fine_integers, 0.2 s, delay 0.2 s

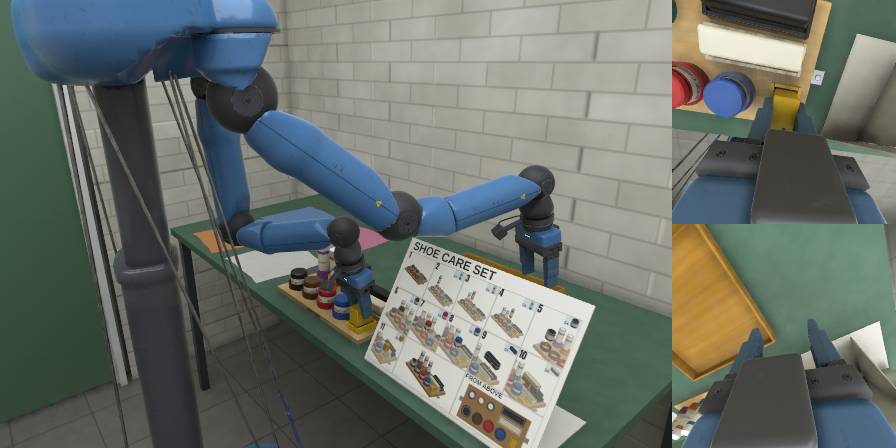R 713 -219 182, 17 0 -98, 0 -100 0, 64. L 354 -24 67, 21 7 -97, 31 -95 0, 32. Base. Camera -38 -1038 680, 29 90 -33, 95 -32 -3
71253,-21859,18179,-31267,54,-2729,6436,35397,-2357,6668,-30438,-4874,-3451,3218,0,0,0

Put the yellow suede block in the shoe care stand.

71260,-21850,18181,-31268,54,-2729,6436,35323,-2393,6046,-30439,-4878,-3452,3,-4,0,-1
